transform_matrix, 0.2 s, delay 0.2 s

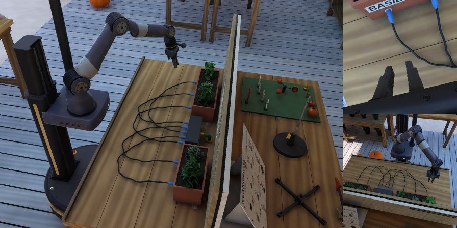R 510 418 148, 26 0 -97, 1 -100 0, 24. Base. Camera 781 -1210 1222, -13 73 -67, 98 20 3
matrix: 0.966 0.008 0.258 0.510 0.009 -1.000 -0.002 0.418 0.258 0.004 -0.966 0.148; gripper: 0.024
base: 0.000 0.000 0.000

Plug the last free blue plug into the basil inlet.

done
